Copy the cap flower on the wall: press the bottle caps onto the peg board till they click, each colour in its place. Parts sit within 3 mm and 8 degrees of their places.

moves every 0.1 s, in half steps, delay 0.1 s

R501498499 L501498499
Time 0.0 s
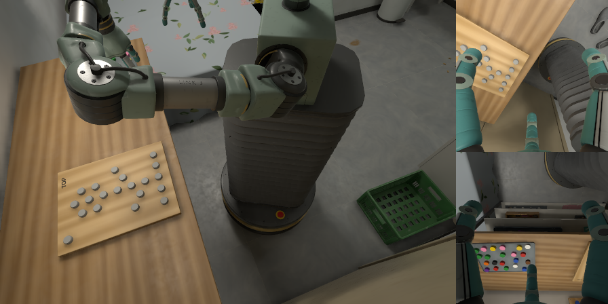C558 R457627481500600500484500401142t500418647i571541647m429541647e490590538 L421623397500600500516500599142t500582647i571459647m429459647e444574331

B501499503
B502498509
B504496519
R501498499 B506494530
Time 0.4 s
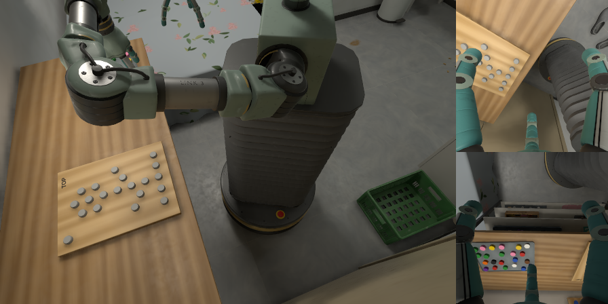C558 R456627480500600500486500401142t500418647i571541647m429541647e489590538 L421623396500600500514500599142t500582647i571459647m429459647e444574331

L501498499 B508491540
B509489549
B511488557
B513486564
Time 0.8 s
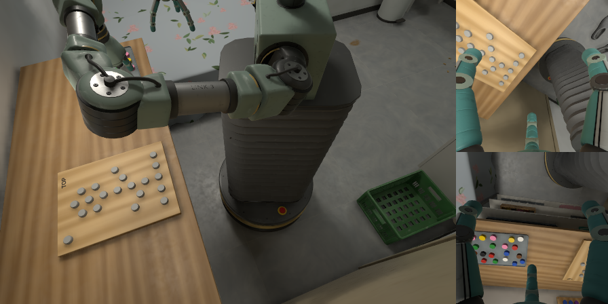C558 R443627471500600500500500400142t500418647i571541647m429541647e467590533 L421623383500600500500500600142t500582647i571459647m429459647e454574322

B515485570
B516484576
B517483580
B517482583
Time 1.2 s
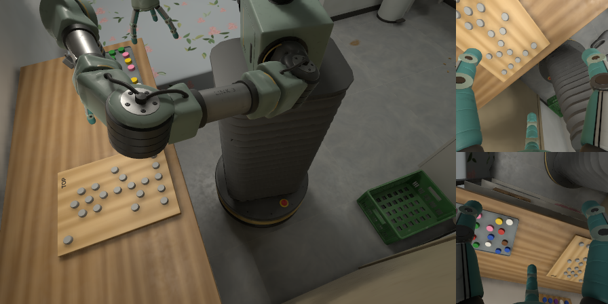C558 R427627455500600500521500402142t500418647i571541647m429541647e437590521 L423623365500600500479500598142t500582647i571459647m429459647e469574312

B518482585
B518483586
B518483585
B517483583
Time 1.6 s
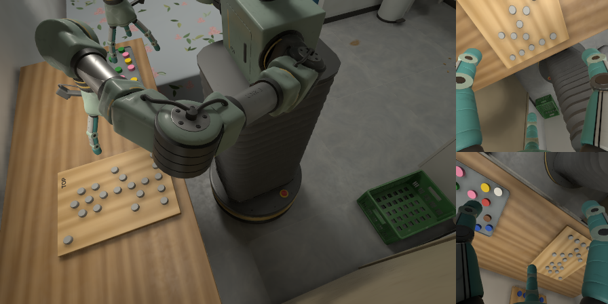C558 R414627436500600500541500409142t500418647i571541647m429541647e414590505 L430623347500600500458500591142t500582647i571459647m429459647e483574305

L504498499 B517483579
B516484575
B514485570
B512487563
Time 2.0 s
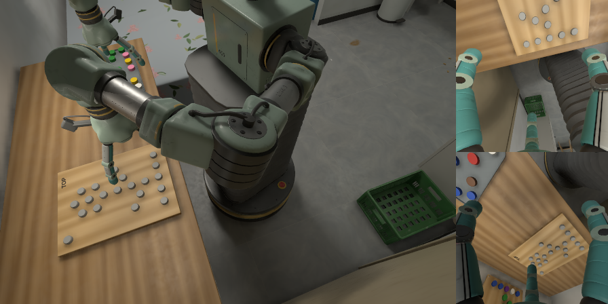C558 R405627414500600500561500421142t500418647i571541647m429541647e389590481 L441623330500600500439500579142t500582647i571459647m429459647e503574302

B511488555
B510490547
B508491538
B506494528
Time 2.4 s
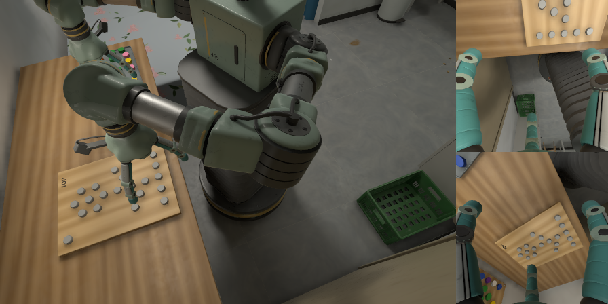C558 R403627398500600500572500431142t500418647i571541647m429541647e376590460 L451623321500600500428500569142t500582647i571459647m429459647e517574302

B503496518
B501498509
hold
hold
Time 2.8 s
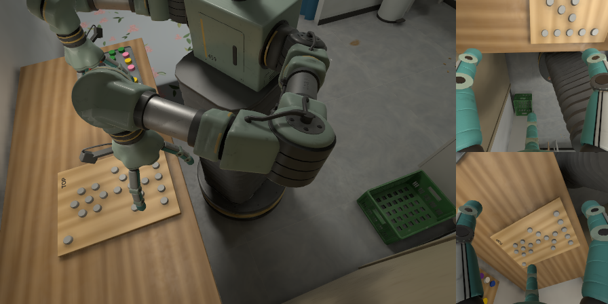C558 R403627393500600500575500434142t500418647i571541647m429541647e371590452 L454623318500600500425500566142t500582647i571459647m429459647e522573303

hold
hold
R498502510500496500500t500503500i497498500m503499500 L513498488
R496506523500492500500t500512500i490494500m510494500 L531498474
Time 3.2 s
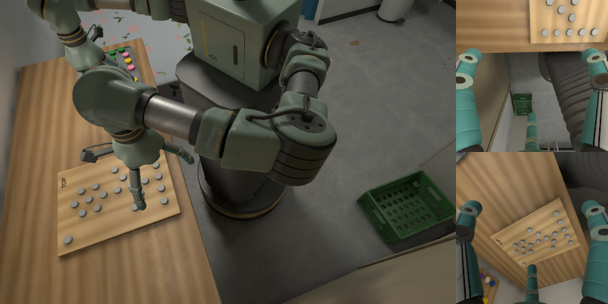C558 R402627393500600500575500434142t500418647i571541647m429541647e372590452 L454623318500600500425500566142t500582647i571459647m429459647e522574303

R493512542500486500500i490494500m510494500 L554496452
R490518556500482500500t500510500i491495500m509494500 L571496436
R485524572500478500500t500507499i491495499m509495499 L583498419
R482530580500476500500t500506500i491495500m509495500 L590498412
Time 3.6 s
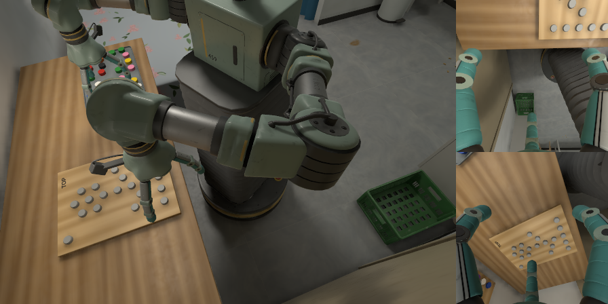C558 R400630401500600500581500442119t500432647i558534647m442533647e371592461 L464622309500600500425500566142t500582647i571459647m429459647e533574301

R479532586500476500500t500505500i491495500m510495500 L592498408
R477534587500476500500t500506500i490494500m510494500 L594498407
R477532590500476500500t500507500i490494500m510494500 L592498411
R477532590500476500500t500508500i490494500m510494500 L588498415
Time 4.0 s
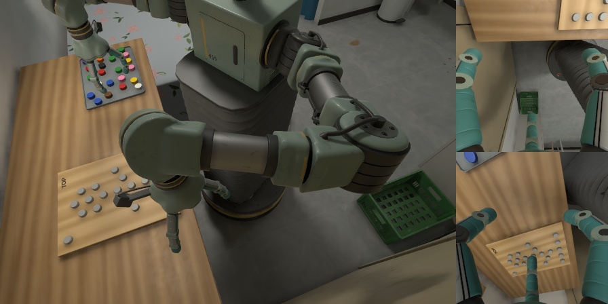C558 R397635413500600500588500452099t500438647i548528647m452528647e372595474 L477623295500600500425500566142t500582647i571459647m429459647e545574300

R477532590501476501500t500508500i490494500m510494500 L573496432
R477534590501478501500t500508500i490494500m510494500 L555498448
R477534590501478501500t500508500i490494500m510494500 L534498469
R477534590500478500500t500508500i489494500m511494500
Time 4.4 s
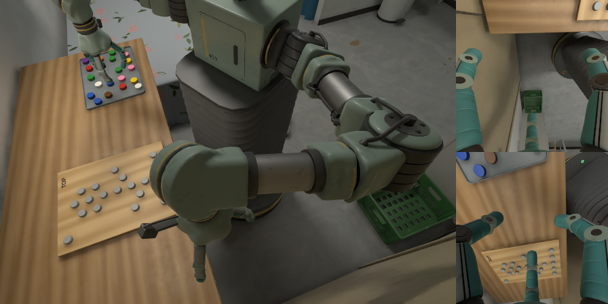C558 R393641428500600500593500464075t500448647i537521647m463521647e377598492 L488623284500600500425500566142t500582647i571459647m429459647e555575300

R477534590500476500500t500511500i489494500m510494500
R477534590500476500500t500512500i495497500m505497500
R477532590500476500500t500512500i496497500m504497500
R479532588500476500500t500512500i498499500m502499500
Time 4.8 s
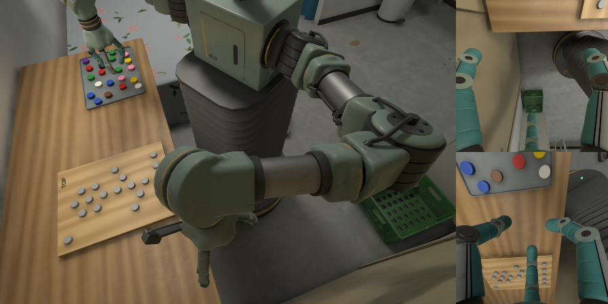C558 R389648444500600500598500478050t500462647i527515647m473515647e389601514 L489623282500600500425500566142t500582647i571459647m429459647e556575300

R479532588500476500500t500505498i491495497m509495497
R479532588501476501500t500519493i474485487m526485487
R476532588501478501500t500505499i494497498m506497498
R476532588501478501500t500517494i484491491m516491491e569498562
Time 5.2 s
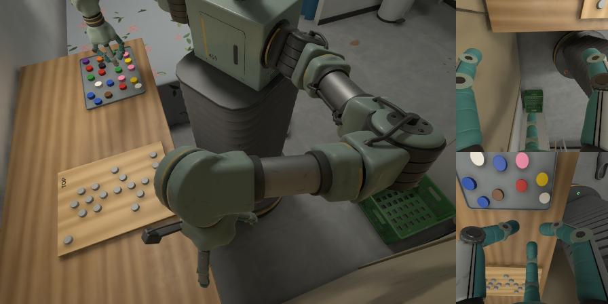C558 R385653458500600500600500492014t500478643i510505640m490505640e401601527 L489623283500600500425500566142t500582647i571459647m429459647e556575300

R476534588500478500500t500493504i515509507m485509507e569500556
R479534588500476500500i513508505e568500552
R479536588500476500500
R477536587501476501500m493504502
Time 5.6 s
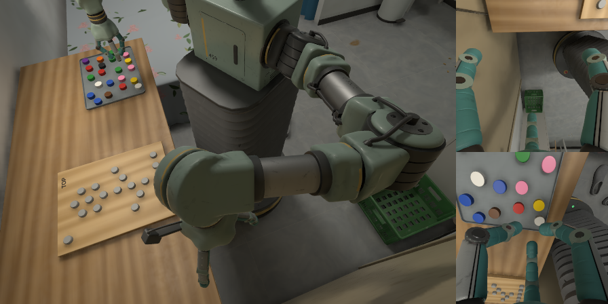C558 R381659473501600500600499505037t500472646i522513646m478513646e413600536 L489623283500600500425500566142t500582647i571459647m429459647e556575300

R477538587501476501500
R479540586501476501500
R479542586499476501500
R480542584499476501500e539500518
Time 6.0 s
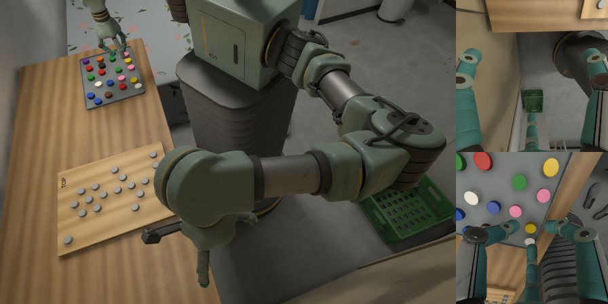C558 R377666487500600500598500518041t500471647i524514646m476514647e422599540 L489623282500600500425500566142t500582647i571459647m429459647e556575300

R480544584500478500500e535504517
R480544581501478501500
R482544574501478501500
R484540565501476501500
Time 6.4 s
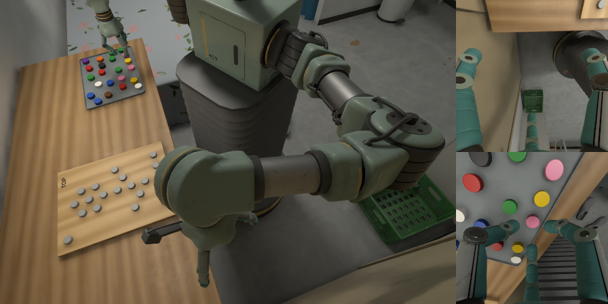C558 R374673499500600500596500529041t500471647i524514646m476514647e426599542 L489623283500600500425500566142t500582647i571459647m429459647e556575300

R488532552500480500500
R493524539500484500500
R496514523
R500506511
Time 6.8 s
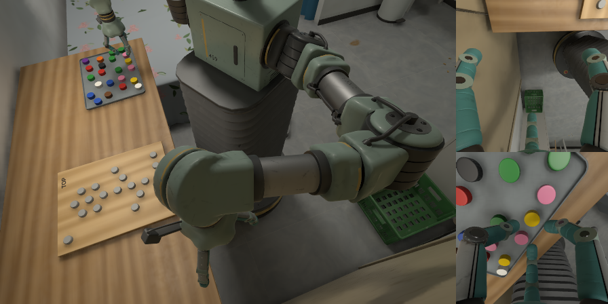C558 R371679508501600500592499540041t500471647i524514646m476514647e428599543 L489623283500600500425500566142t500582647i571459647m429459647e556575301

hold
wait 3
L504498502
R503494500 L507496502
hold
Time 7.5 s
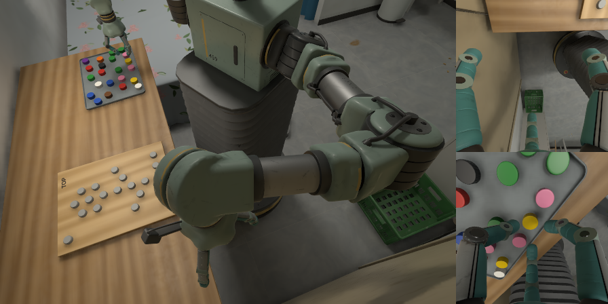C558 R371680508500600500591500540041t500471647i524514646m476514647e428599543 L489623283500600500425500566142t500582647i571459647m429459647e556575301

hold
hold
R503496500
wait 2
R504518496
R504538493e489520497
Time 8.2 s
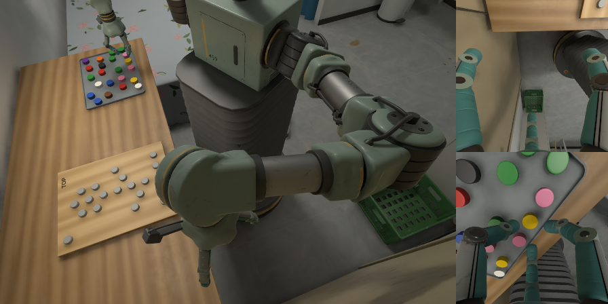C558 R371679508500600500591500540041t500471647i524514646m476514647e428599543 L490622283500600500425500566142t500582647i571459647m429459647e557575301

R504554493e486526497
R502554496t500505500i497498501m504498500e485524495
R501546499m504497500e487520495 Le499502499
R501532499t500505500i496498500m504497500
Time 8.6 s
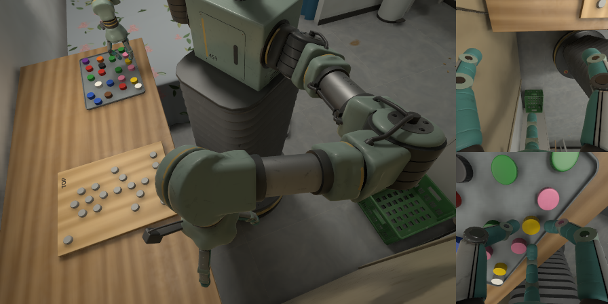C558 R372688507500600500591500540038t500473647i523514647m477513647e426603542 L490622283500600500425500566142t500582647i571459647m429459647e557575301

R503518500t500505500i495497500m505497500
Rt500502499i497498499m502499499
Rt500505498i493496497m507496497
Rt500509496i489493494m511494494
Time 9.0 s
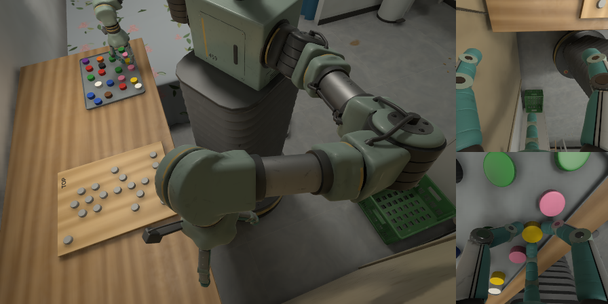C558 R372691507500600500591500540029t500478646i520512647m481511647e426604542 L490622283500600500425500566142t500582647i571459647m429459647e557575300

R501496501t500511496i486492494m513493494
R501490501
R503472500i487493494
R503452494
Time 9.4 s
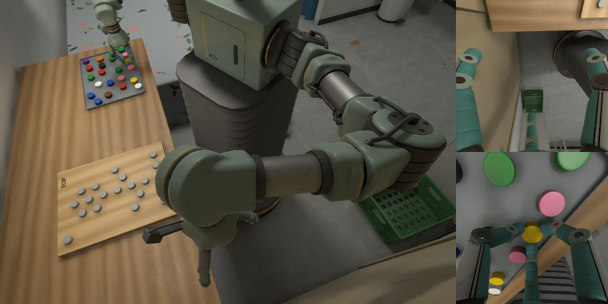C558 R372691507500600500591500540026t500479646i519511646m482510646e426604542 L490622283500600500425500566142t500582647i571459647m429459647e557575300

R504428472500498500500
R505418444500496500500
R506428407500492500500e461490482
R508450380500490500500
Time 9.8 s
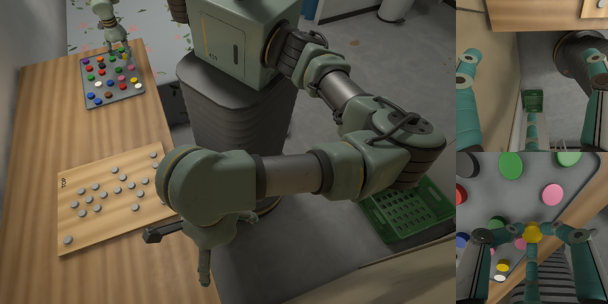C558 R372682503500600500591500541026t500479646i518511646m482510646e426600542 L490622283500600500425500566142t500582647i571459647m429459647e557575300

R509472363500490500500
R507486356500490500500
R509494355500490500500
R509496355500490500500
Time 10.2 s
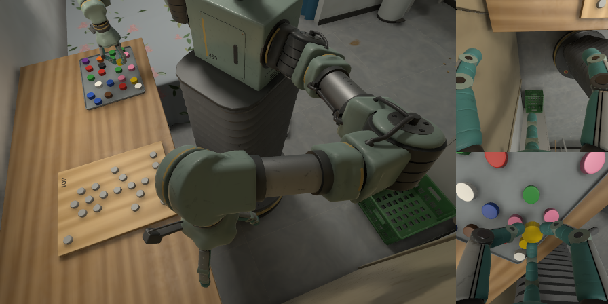C558 R373675480500600500588500547026t500479646i518511646m482510646e410601534 L490622283500600500425500566142t500582647i571459647m429459647e557575300

R510498356500490500500
R509498355497488500500
R509498355497488500500
R509498355499488501500
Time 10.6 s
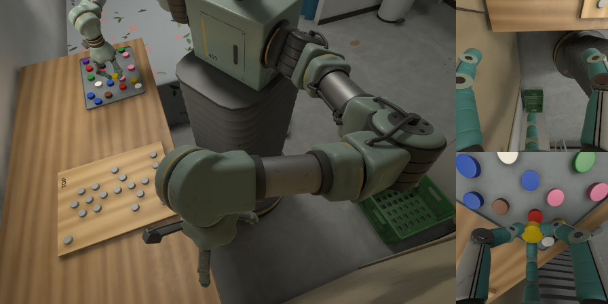C558 R374676456500600500585500552026t500479646i518511646m482510646e393603519 L490622283500600500425500566142t500582647i571459647m429459647e557575300

R510496356500490500500
R510496356500490500500
R510496356500490500500e427504360
R509498355499490501500e438506355
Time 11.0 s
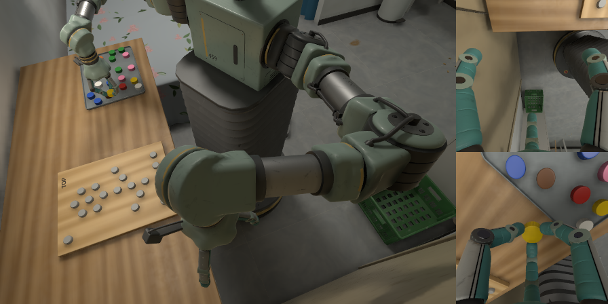C558 R374675435500600501582499557026t500479646i518511646m482510646e383605504 L490622283500600500425500566142t500582647i571459647m429459647e557575300

R507496356499490501500e448500354
R507496356499490501500
R509496357499490501500
R510498356499488501500
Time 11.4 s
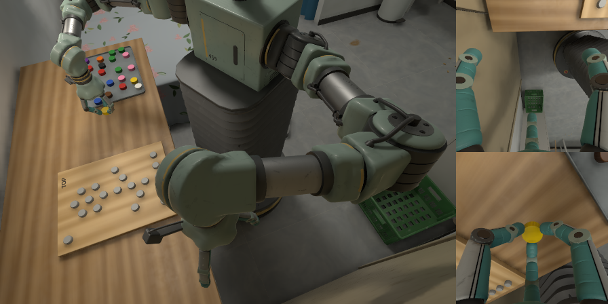C558 R375676411500600500579500561026t500479646i518511646m482510646e373606480 L490622283500600500425500566142t500582647i571459647m429459647e557575301

R509498355497488500500
R509498355499488499500
R507496356500490500500
R509496357500490500500
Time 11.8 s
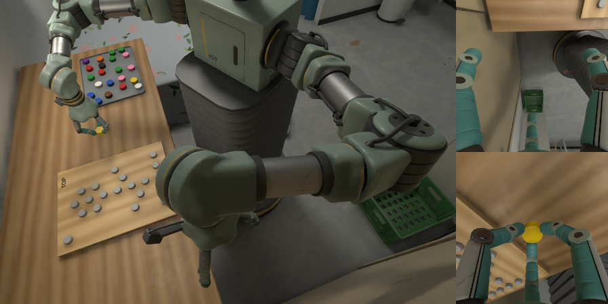C558 R376676384500600500574500567026t500479646i518511646m482510646e371607451 L490622282500600500425500566142t500582647i571459647m429459647e557575301

R509496357499490501500
R509498357499490501500
R509498357499490501500
R509498357499490501500
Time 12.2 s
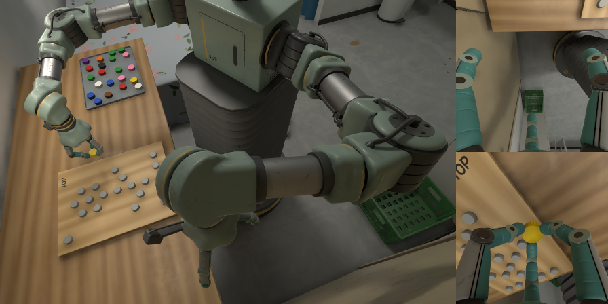C558 R377676360501600501571499571026t500479646i518511646m482510646e376607427 L490622282500600500425500566142t500582647i571459647m429459647e557575301

R507498359499488501500
R508500366499490501500
R506504387499490501500
R504508417
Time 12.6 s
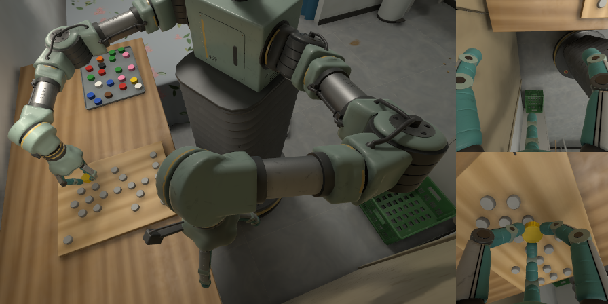C558 R379676337500600501566499575026t500479646i518511646m482510646e389607404 L490623282500600500425500566142t500582647i571459647m429459647e557575301

R502506452
hold
hold
hold
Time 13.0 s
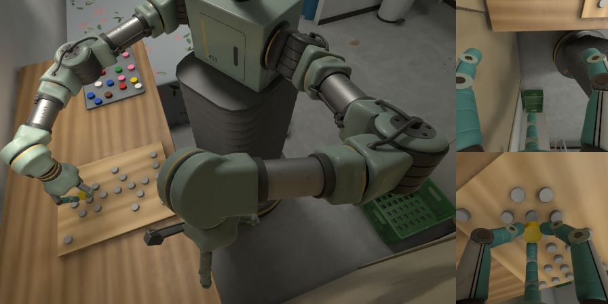C558 R379677328500600501564499576026t500479646i518511646m482510646e395608396 L490623282500600500425500566142t500582647i571459647m429459647e557575301

hold
Ri486493493m511493495
hold
hold
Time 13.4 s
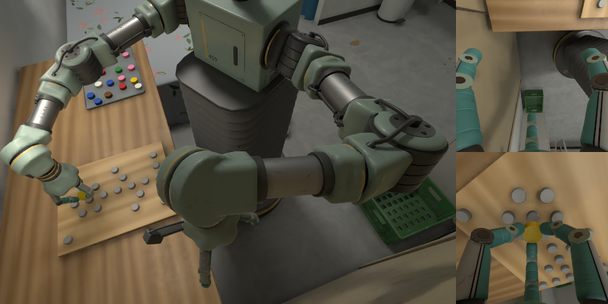C558 R379677328500600500564500576026t500479646i518511646m482510646e395608396 L490622282500600500425500566142t500582647i571459647m429459647e557575301

R501498507
R501498510
hold
hold
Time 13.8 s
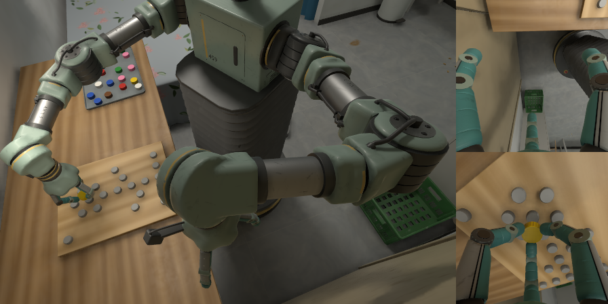C558 R379677328500600500565500576026t500479646i518511646m481510646e394608397 L490623282500600500425500566142t500582647i571459647m429459647e557575301

hold
hold
R496504504
R491512505i488492494m513494495
R491520505
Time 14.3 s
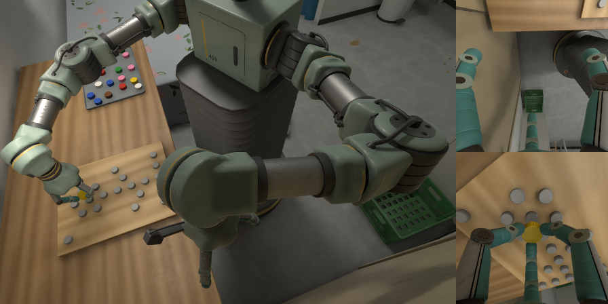C558 R378678328500600500564500576026t500479646i518511646m481510646e394609397 L490622282500600500425500566142t500582647i571459647m429459647e557575301

R496524504
R500528503
R500530503
R501530504
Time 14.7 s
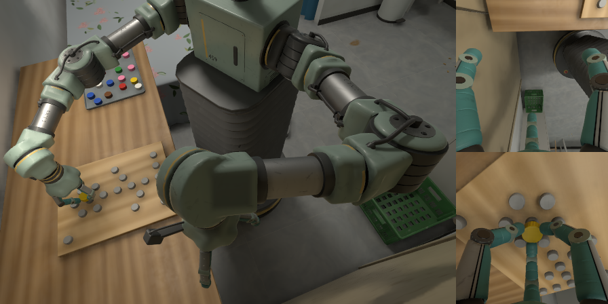C558 R377683328500600500565500576026t500479646i518511646m482510646e395612396 L490623282500600500425500566142t500582647i571459647m429459647e557575301

R501526504
R501518504
R501512504
hold
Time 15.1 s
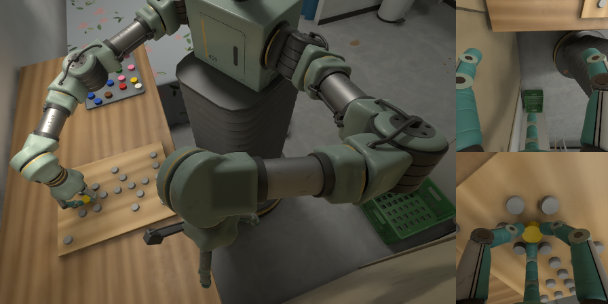C558 R377687328500600500564500576026t500479646i518511646m482510646e396615396 L490622282500600500425500566142t500582647i571459647m429459647e557575301

hold
hold
R501504504t500519490i476486485m524486485
R501508504t500531480i463479469m537479469
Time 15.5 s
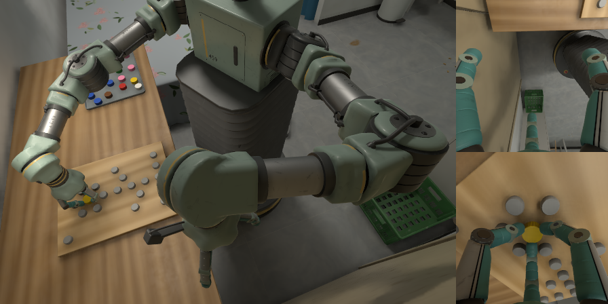C558 R377687328500600500565500576026t500480646i518511646m482510646e396615396 L490622282500600500425500566142t500582647i571459647m429459647e557575301

R501514504t500536474i458476459m542476459
R503522506i458476459
R503528506t500534476
R503534506
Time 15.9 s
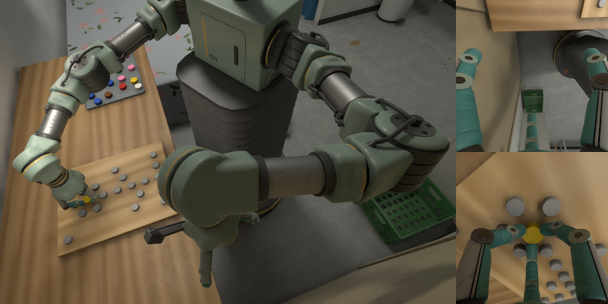C558 R377688328499600500565501576023t500482644i517511645m483510645e397615395 L490622283500600500425500566142t500582647i571459647m429459647e557575301

R501534507i459475460
R501532507501498499500
hold
hold
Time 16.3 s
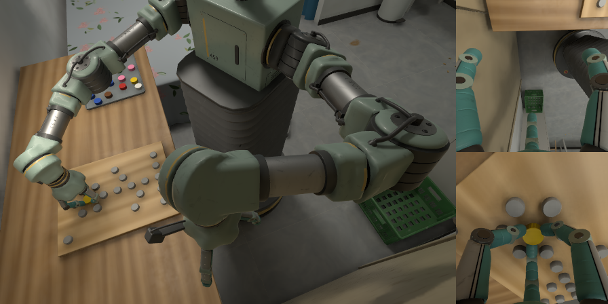C558 R377688328500600499564501577023t500482644i517512645m482510645e398616394 L490622283500600500425500566142t500582647i571459647m429459647e557575300

hold
R504518507t500526484i466479473m535480473
R503508509t500509496i486492494m514492494
R501504507t500499500i500500501m500500501
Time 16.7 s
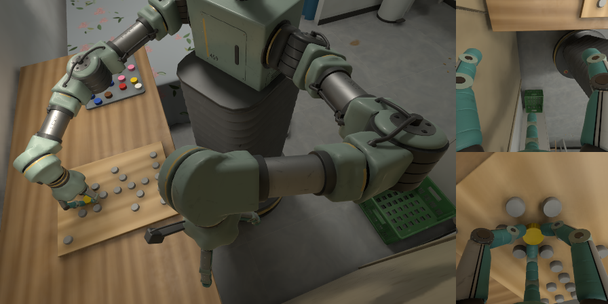C558 R377688328500600500564500577024t500482644i518511645m483510645e398616395 L490622282500600500425500566142t500582647i571459647m429459647e557575300

R501500507t500498500i501501500m498501500
R503496506t500498500i502502500m498501500
R503488506t500501499i499500499m501499499
R503468509t500498500i501501500m499501500
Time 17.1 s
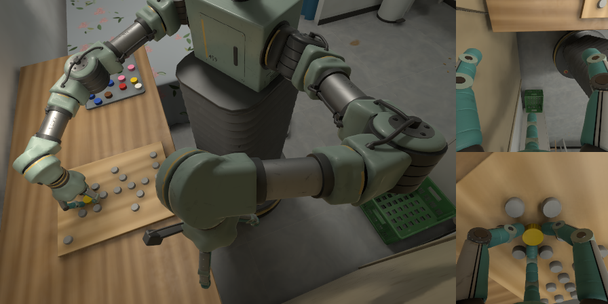C558 R377688328500600501564500577030t500479644i520513645m480512646e397615395 L490623282500600500425500566142t500582647i571459647m429459647e557575301

R501450516
R499438542500496500500
R496438578500492500500t500497501i502501500m497502500
R492452612500484500500t500496502i503501501
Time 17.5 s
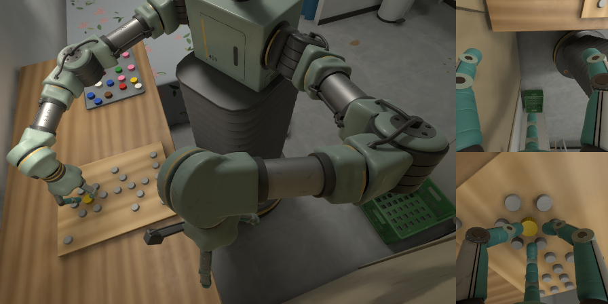C558 R377680333500600500563500578032t500477644i521514646m479513646e390610402 L490622282500600500425500566142t500582647i571459647m429459647e557575301

R492468634499478499500t500496502i503500501m497501501
R493484644499474499500t500497502i503500501m498501501
R494492646501472499500t500498501
R495498647501472499500
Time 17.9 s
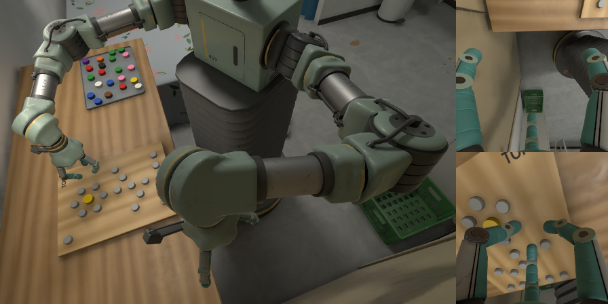C558 R376676352499600499554501584039t500473647i523514646m476514647e379606419 L490622283500600500425500566142t500582647i571459647m429459647e557575301

R494498646501472499500t500499500
R493498647501472499500
R491498645501470499500
R491498645501470499500
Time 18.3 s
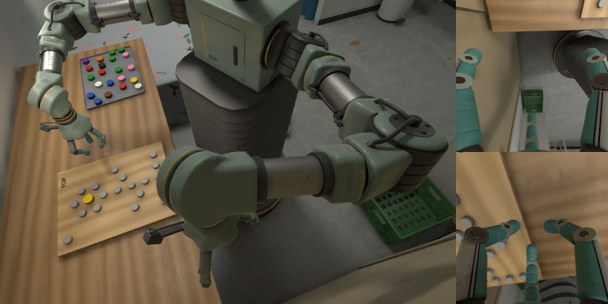C558 R374676379500600500538500593040t500472647i524514647m476514647e371604448 L490622282500600500425500566142t500582647i571459647m429459647e557575301

R491498645501472499500
R493498647500472500500
R493498644500472500500
R493498644500472500500
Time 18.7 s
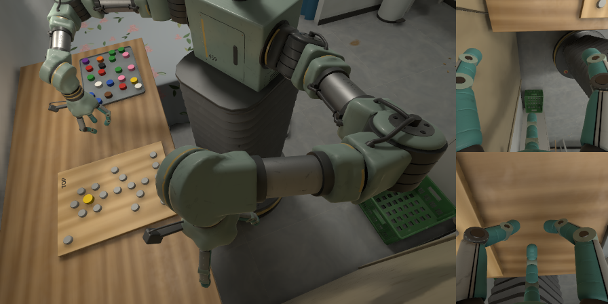C558 R373676399500600500524500597040t500472647i524514647m476514647e371603466 L490622283500600500425500566142t500582647i571459647m429459647e557575301

R493498644501472499500
R494498646501472499500
R494496646501472499500 L501498501
R493496644500472500500
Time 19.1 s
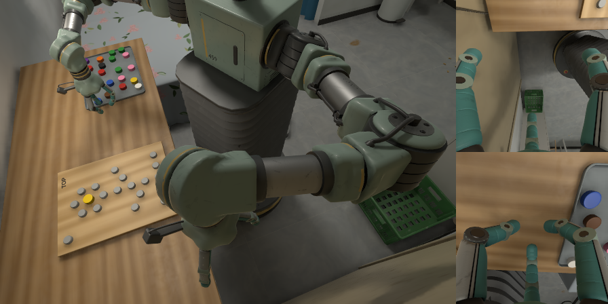C558 R371676426500600500506500600040t500472647i524514647m476514647e378603495 L490622283500600500425500566142t500582647i571459647m429459647e557575301

R493498644500472500500
R493498644500472500500
R493498644500472500500
R493496644501472501500
